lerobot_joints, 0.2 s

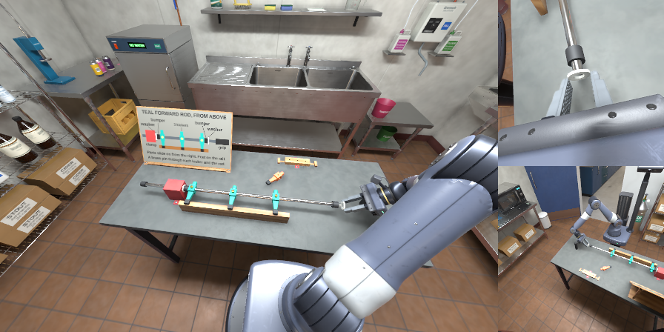R joints 45 48 84 30 84 32, 401 -182 917, -1 71 -71, 100 1 0, 30. Torso joints 502. Base. Head 8 48. Camera 19 163 1526, 66 9 -74, 14 -99 0
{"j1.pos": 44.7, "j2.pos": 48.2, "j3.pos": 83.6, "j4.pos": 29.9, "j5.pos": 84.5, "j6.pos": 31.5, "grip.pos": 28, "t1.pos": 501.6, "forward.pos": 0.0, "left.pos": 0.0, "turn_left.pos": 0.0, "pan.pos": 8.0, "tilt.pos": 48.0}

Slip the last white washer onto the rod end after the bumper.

{"j1.pos": 43.8, "j2.pos": 47.4, "j3.pos": 85.2, "j4.pos": 30.5, "j5.pos": 83.5, "j6.pos": 31.7, "grip.pos": 0, "t1.pos": 501.6, "forward.pos": 0.0, "left.pos": 0.2, "turn_left.pos": 0.0, "pan.pos": 8.0, "tilt.pos": 48.0}
